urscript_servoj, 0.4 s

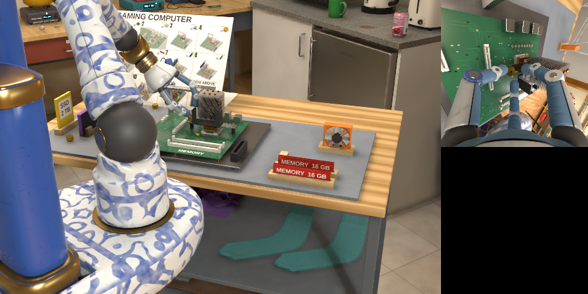R joints -77 42 -36 96 -19 57 151, 465 252 92, 38 -52 -77, -16 -85 50, 28, tips 0 -22 146, 19 11 146, -19 11 146. Torso joints 567. Base. Camera -520 -762 638, 67 61 -43, 67 -74 -2
servoj([-1.3376, 0.7296, -0.6340, 1.6787, -0.3281, 1.0004, 2.6301])
rq_move(205)
set_thumb([0.000, -0.022, 0.146])
set_index([0.019, 0.011, 0.146])
set_middle([-0.019, 0.011, 0.146])
set_torso([0.567])
set_base([0.000, 0.000, 0.0000])

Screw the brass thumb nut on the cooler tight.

servoj([-1.5138, 0.6826, -0.8275, 1.8660, -0.2509, 0.7576, 2.8171])
rq_move(206)
set_middle([-0.019, 0.010, 0.146])
set_base([0.000, 0.000, 0.0001])
